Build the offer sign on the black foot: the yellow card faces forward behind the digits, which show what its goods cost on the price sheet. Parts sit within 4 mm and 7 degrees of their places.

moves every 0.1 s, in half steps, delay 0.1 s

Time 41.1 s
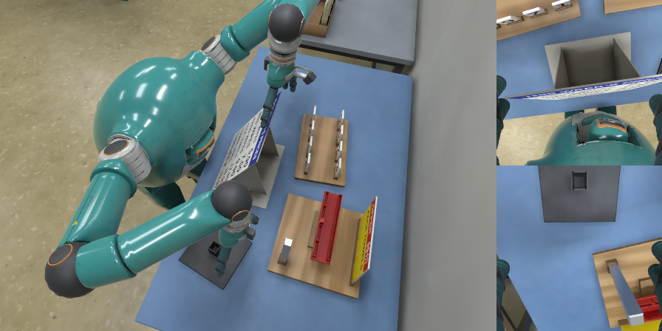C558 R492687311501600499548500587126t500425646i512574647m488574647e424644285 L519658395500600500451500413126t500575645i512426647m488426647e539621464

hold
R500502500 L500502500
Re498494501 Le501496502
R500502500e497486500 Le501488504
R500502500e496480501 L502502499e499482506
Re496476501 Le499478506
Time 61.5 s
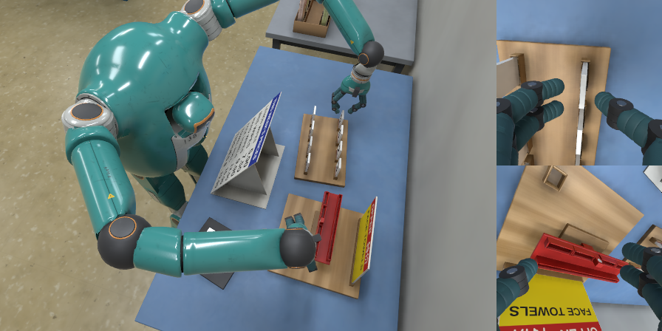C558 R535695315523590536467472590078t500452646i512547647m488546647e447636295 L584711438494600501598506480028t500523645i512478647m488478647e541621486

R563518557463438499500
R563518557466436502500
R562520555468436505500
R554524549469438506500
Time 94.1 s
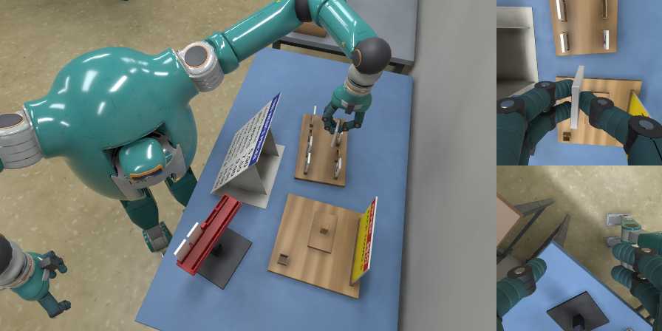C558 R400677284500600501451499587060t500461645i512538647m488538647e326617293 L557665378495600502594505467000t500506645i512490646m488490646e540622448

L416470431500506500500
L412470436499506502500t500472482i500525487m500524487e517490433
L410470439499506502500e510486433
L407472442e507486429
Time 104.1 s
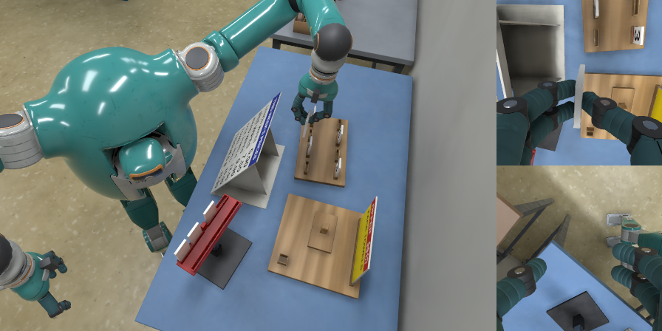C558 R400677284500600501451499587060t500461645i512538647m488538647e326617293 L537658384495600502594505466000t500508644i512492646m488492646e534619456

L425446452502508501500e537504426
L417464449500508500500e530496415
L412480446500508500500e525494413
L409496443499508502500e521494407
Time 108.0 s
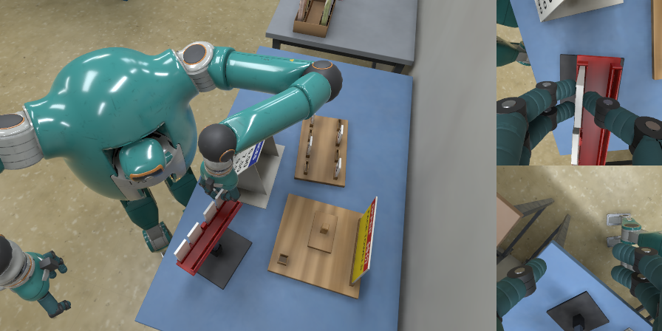C558 R400677284500600501451499587060t500461645i512538647m488538647e326617293 L482679339495600505584507447004t500511645i512490647m488490646e541630385

L504464500t500511500i500489500m500490500
L511456500
L537462500500496500500i500495500m500495500
L566474501500492500500
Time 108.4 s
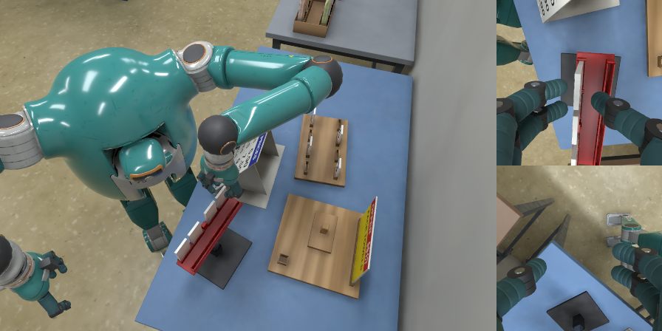C558 R400677284500600501451499587060t500461645i512538647m488538647e326617293 L483672339495600505584507447023t500521645i512480646m488481646e541626386

L591486500499492502500
L601496501500492500500m500499500
L608506501500492500500
L608510501500492500500
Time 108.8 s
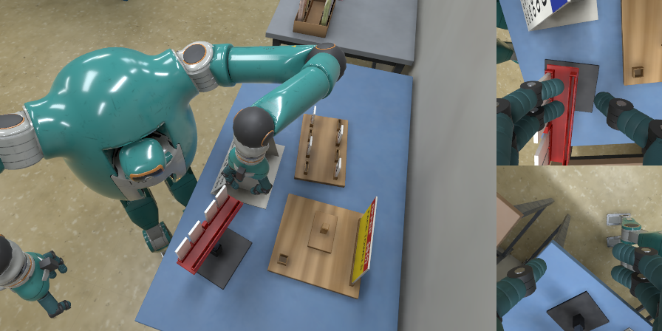C558 R400677284500600501451499587060t500461645i512538647m488538647e326617293 L501668339494600505587508452027t500523645i512478647m488479646e545627397

L608512501500492500500
L606514500500494500500
L606518500500494500500e504504528
L606520500499492497500
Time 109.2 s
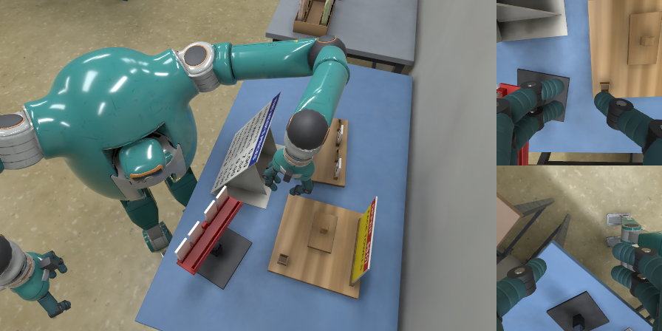C558 R400677284500600501451499587060t500461645i512538647m488538647e326617293 L524670339493600504590509457028t500523645i512478647m488478646e548630407

L606518500499492497500
L605522502500492500500
L606520500498494499500
L606522500498494499500
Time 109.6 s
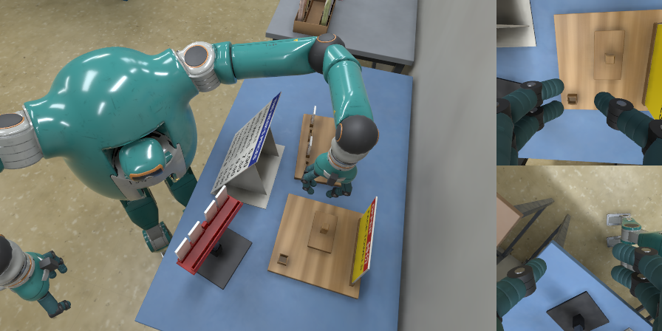C558 R400677284500600501451499587060t500461645i512538647m488538647e326617293 L547675339492600504592509462028t500523645i512478647m488478646e548631410

L604522499500492500500
L604524499501492498500
L598528499499492497500
L587530499499494497500
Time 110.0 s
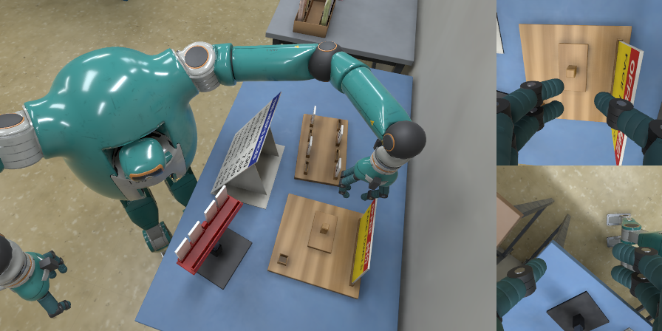C558 R400677284500600501451499587060t500461645i512538647m488538647e326617293 L570679339491600503594509467028t500523645i512478647m488478646e548635406

L561526499500496500500
L535520499500496500500
L515512500499498497500
hold
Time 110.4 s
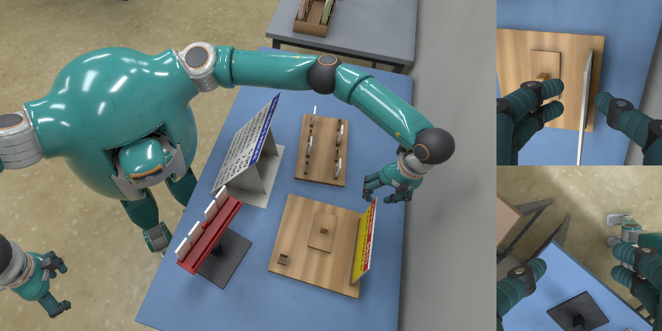C558 R400677284500600501451499587060t500461645i512538647m488538647e326617293 L584685339491600503595510471028t500523645i512478647m488478646e547637399

hold
hold
L499500497
hold
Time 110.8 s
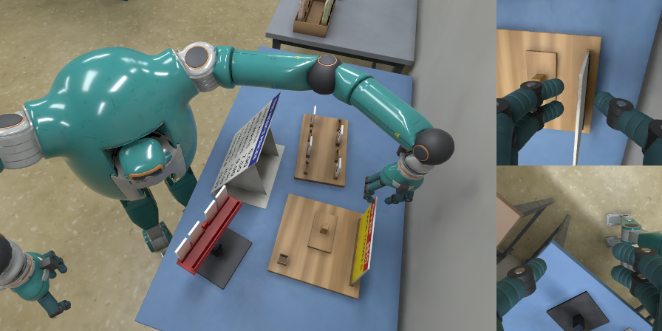C558 R400677284500600501451499587060t500461645i512538647m488538647e326617293 L584686339492600502595508471028t500523645i512478647m488478646e547638399

L499502497t500496500i500505500m500505500
L498508495
L495518491499502497500i500505500
L493526491497504497500t500496500i500505500m500505500
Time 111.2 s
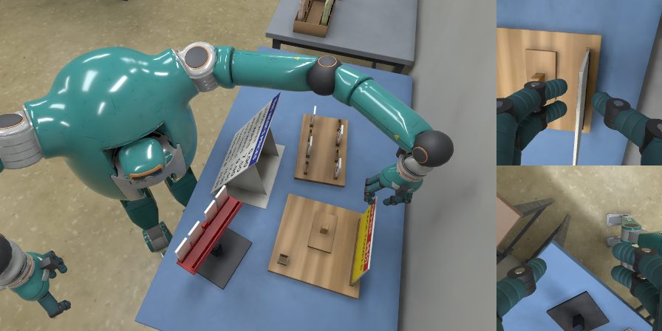C558 R400677284500600501451499587060t500461645i512538647m488538647e326617293 L584687338492600502595508470021t500519645i512482647m488482646e547638399

L495528491497502497500i500505500m500505500
L497530497t500496501i500505500m500505500
L499528497t500496501i500505500m500505500
L500522500t500496500i500505500m500505500
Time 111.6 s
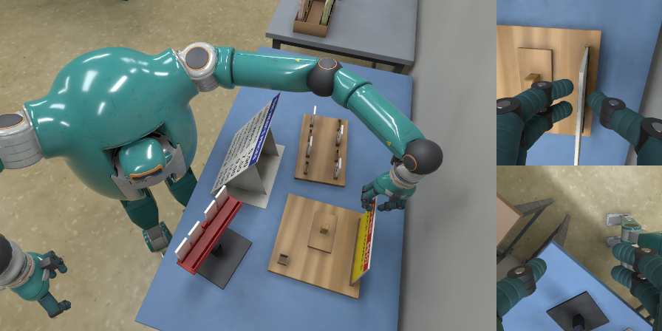C558 R400677284500600501451499587060t500461645i512538647m488538647e326617293 L583693337494600501595506469011t500516645i512487647m488487647e548641400

L500512500t500495500i500505500m500505500
L500504500t500495500i500505500m500505500
Lt500495500i500505500m500505500
Lt500495497i500504498m500504498
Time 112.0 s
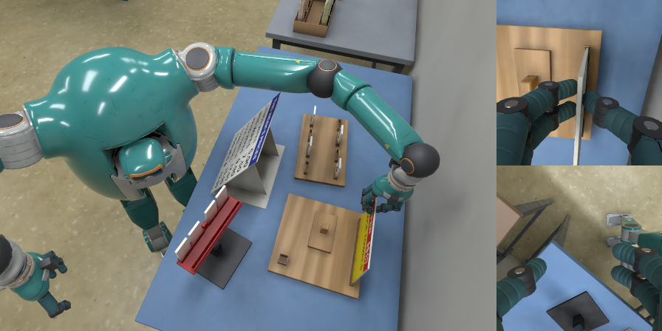C558 R400677284500600501451499587060t500461645i512538647m488538647e326617293 L583695337494600501595506469002t500511646i512492647m488492647e548642401

Lt500483491i500513493m500512493
Lt500473483i500521488m500520488
Lt500471481i500523487m500523487
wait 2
L500484500i500523487
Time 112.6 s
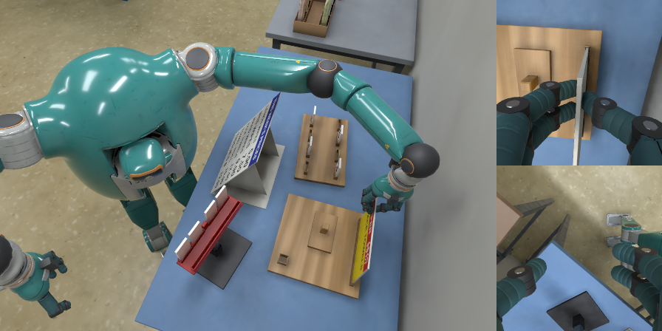C558 R400677284500600501451499587060t500461645i512538647m488538647e326617293 L583695337494600501595506469000t500508644i512494646m488494646e548642400

L500470500
L494460500500502500500
L484460498
L457454493500504500500
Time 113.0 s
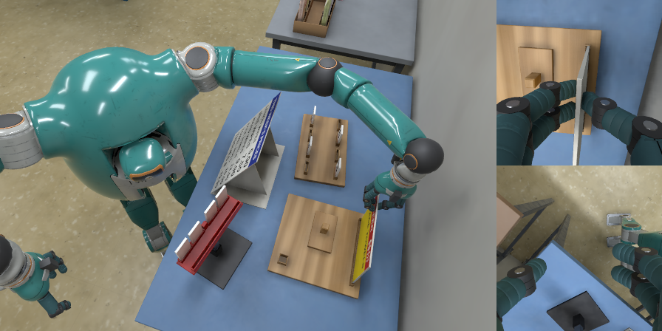C558 R400677284500600501451499587060t500461645i512538647m488538647e326617293 L582690337494600501595506469000t500508644i512494646m488494646e548640400

L432450492500506500500
L413448490502508501500
L403448488502508501500
L401448488499508502500
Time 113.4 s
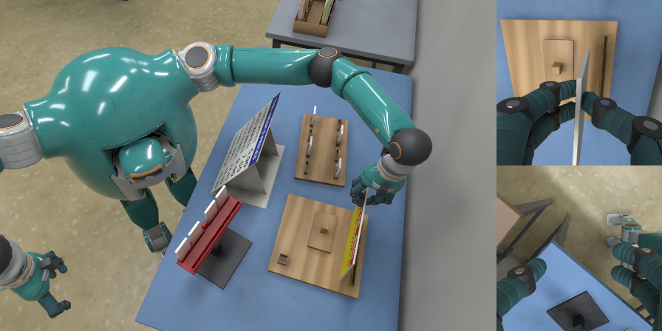C558 R400677284500600501451499587060t500461645i512538647m488538647e326617293 L572681335495600501594506466000t500508644i512494646m488494646e548635404

L401448488501508503500e494472498
L399448487501508503500
L399450487501508503500
L399452487501508503500e488466482
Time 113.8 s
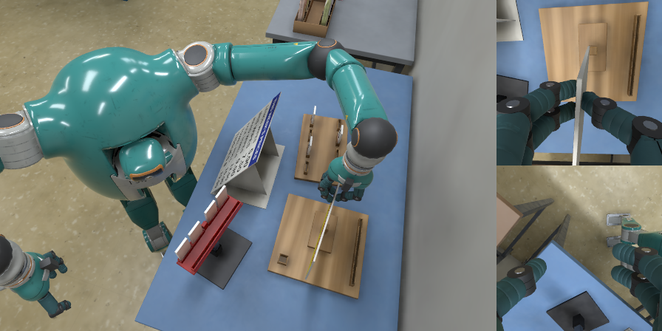C558 R400677284500600501451499587060t500461645i512538647m488538647e326617293 L548668333494600502591506459000t500508644i512494646m488494646e547630404

L399452489501508503500e485458479
L399452489499508502500e481454477
L396456490499508502500e480460470
L395456492501508503500e479466467
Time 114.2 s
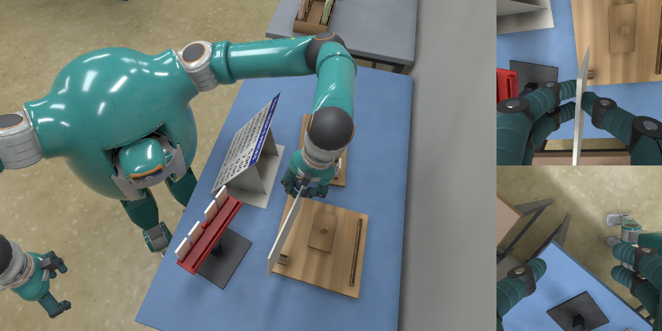C558 R400677284500600501451499587060t500461645i512538647m488538647e326617293 L528660331494600503589507455000t500508644i512494646m488494646e544621399

L396460494501508503500
L399464498501508503500
L406472503501506503500
L428486507499506502500
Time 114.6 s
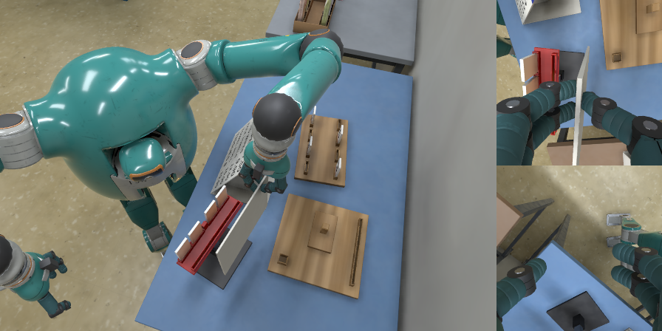C558 R400677284500600501451499587060t500461645i512538647m488538647e326617293 L503650330493600504585508449000t500508644i512494646m488494646e539615391

L455496510
L480502507
hold
hold
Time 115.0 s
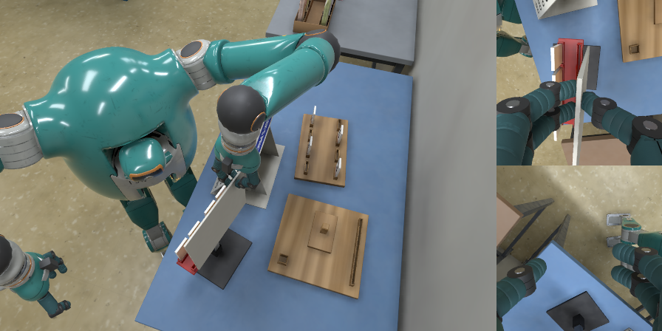C558 R400677284500600501451499587060t500461645i512538647m488538647e326617293 L492648331493600504584508446000t500508644i512494646m488494646e537613388

hold
L491502507500500504500
L482506512
L485512511500498504500
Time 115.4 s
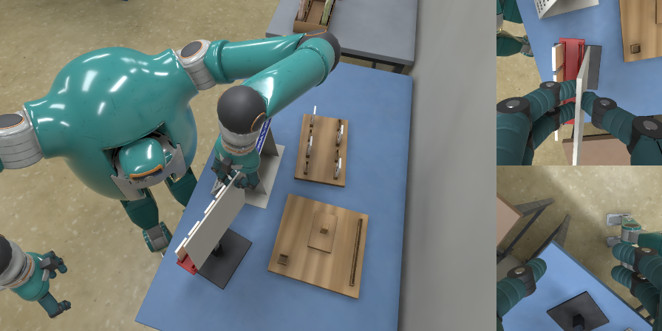C558 R400677284500600501451499587060t500461645i512538647m488538647e326617293 L492648331493600504584509446000t500508644i512494646m488494646e537613388

L493518508
L498520504
L500520500
L500520500
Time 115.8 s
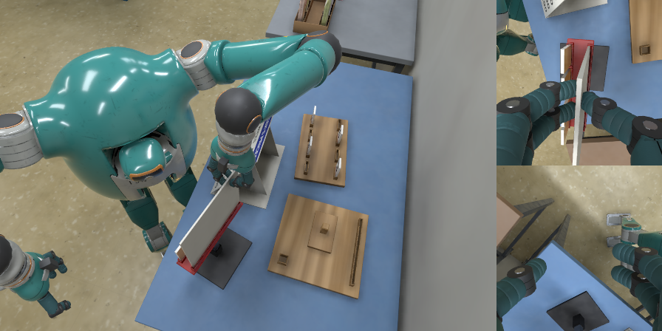C558 R400677284500600501451499587060t500461645i512538647m488538647e326617293 L489652334490599504584511447000t500508644i512494646m488494646e538614389

L497518501498498499500
L494510504495498496500
L493504506495498491500
L495498502496500494500t500473483
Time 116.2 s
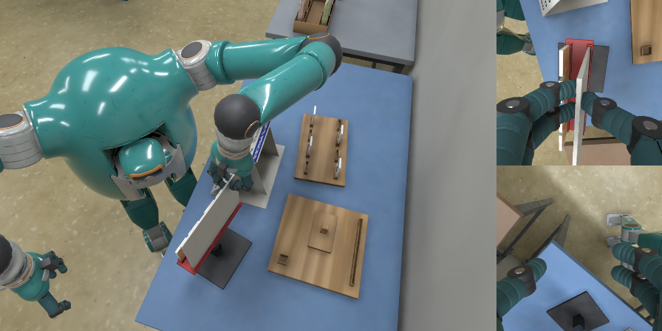C558 R400677284500600501451499587060t500461645i512538647m488538647e326617293 L489655334491600503585509448000t500508644i512494646m488494646e539615390

hold
L500500500
hold
Lt500479488i500518490m500518491
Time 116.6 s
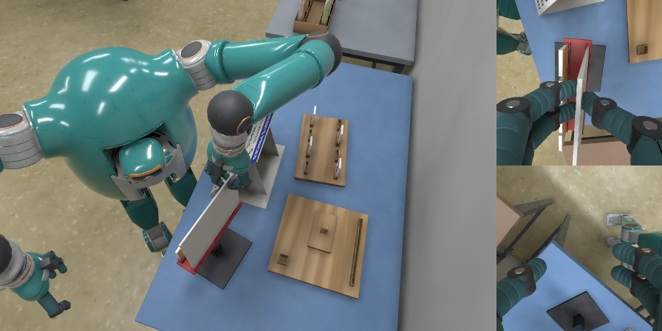C558 R400677284500600501451499587060t500461645i512538647m488538647e326617293 L488655334494600501585506448000t500508644i512494646m488494646e538615390

Lt500493497i500506498m500506498
Lt500501500i500499500m500499500
Lt500502500i500498500m500498500
Li500498500
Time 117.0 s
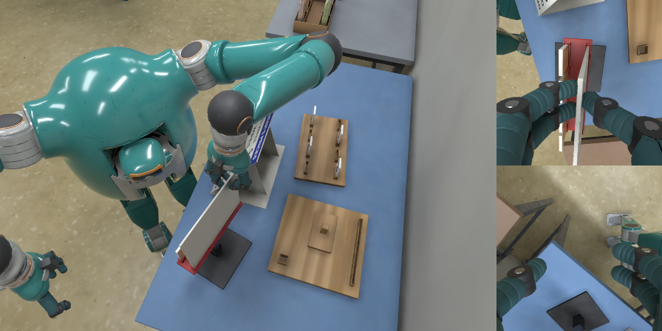C558 R400677284500600501451499587060t500461645i512538647m488538647e326617293 L488655334494600501585506448000t500510645i512493646m488493646e538615390

hold
hold
hold
Lt500501500m500499500
L500498500t500510500i500489500m500489500
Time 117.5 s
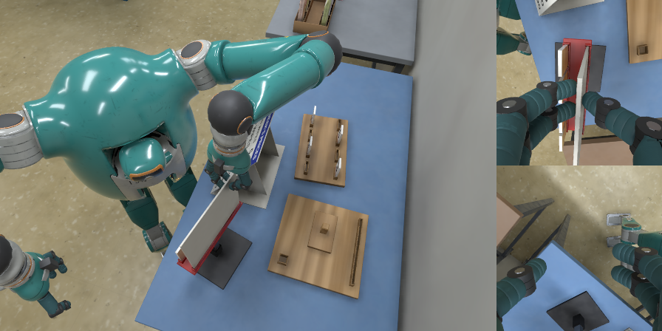C558 R400677284500600501451499587060t500461645i512538647m488538647e326617293 L488655334494600501585506448003t500511645i512491646m488491646e538615390

L500496500t500519500i500480500m500481500
L500494500i500481500m500481500
L500488500t500511500i500487500
L500478500
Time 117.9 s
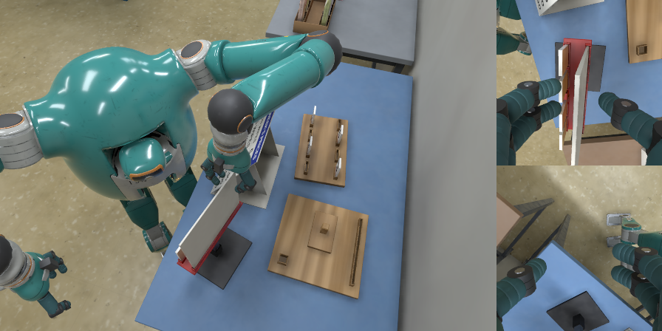C558 R400677284500600501451499587060t500461645i512538647m488538647e326617293 L488654334494600501585506448038t500528645i512473646m488474646e538614390

L500466500
L502460505
L512466522
L526472543
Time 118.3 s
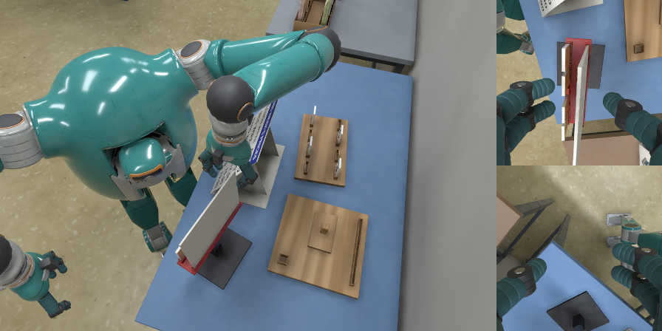C558 R400677284500600501451499587060t500461645i512538647m488538647e326617293 L488647335494600501585506448044t500531645i512470647m488470646e537612390

L540478566
L550482583
L550486588
L547488580e510502593
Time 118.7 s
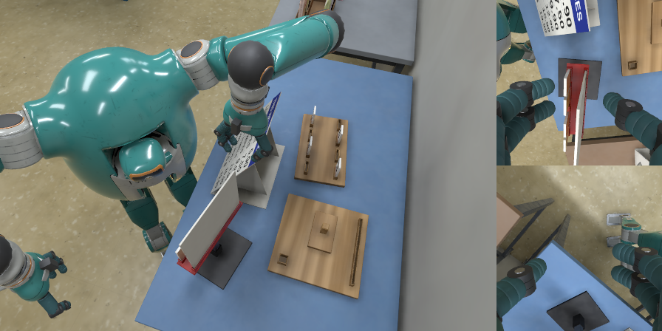C558 R400677284500600501451499587060t500461645i512538647m488538647e326617293 L498643350494600500585506448044t500531645i512470647m488470646e541612404

L535492558
L522496537
L510498517
hold
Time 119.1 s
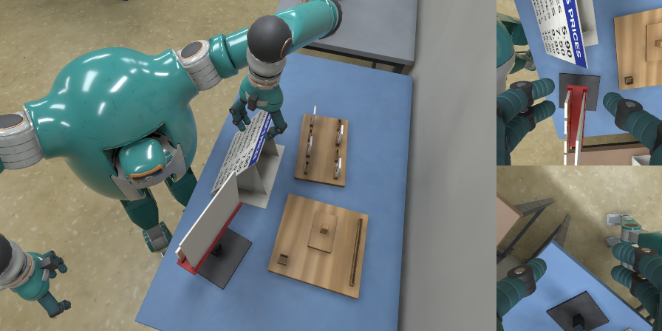C558 R400677284500600501451499587060t500461645i512538647m488538647e326617293 L504641361494600501585506448044t500531645i512470647m488470646e543613420

hold
hold
hold
hold
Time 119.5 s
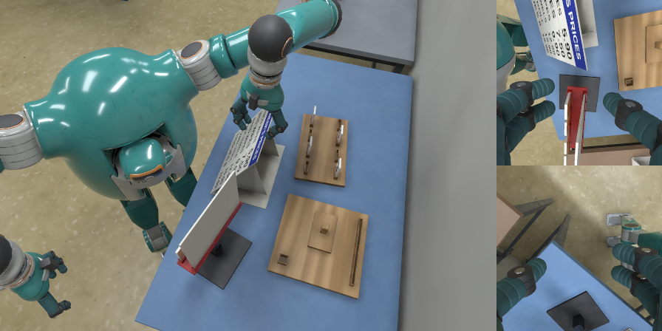C558 R400677284500600501451499587060t500461645i512538647m488538647e326617293 L504641361494600501585506448044t500531645i512470647m488470646e543613420

hold
hold
hold
hold
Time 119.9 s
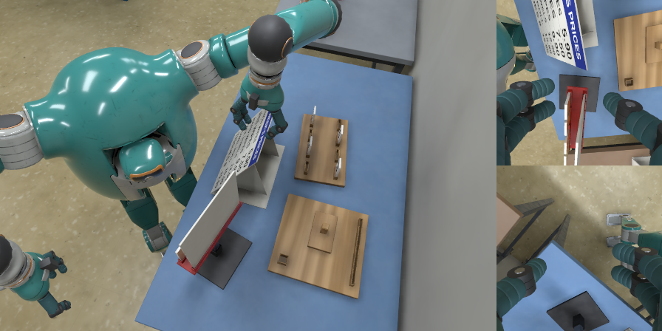C558 R400677284500600501451499587060t500461645i512538647m488538647e326617293 L504641361494600501585506448044t500531645i512470647m488470646e543613420

hold
hold
hold
hold
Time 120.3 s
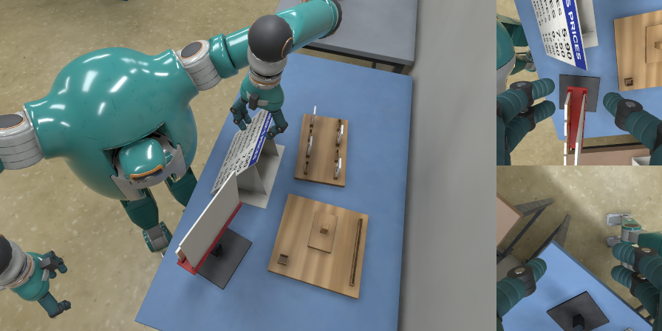C558 R400677284500600501451499587060t500461645i512538647m488538647e326617293 L504641361494600501585506448044t500531645i512470647m488470646e543613420

done
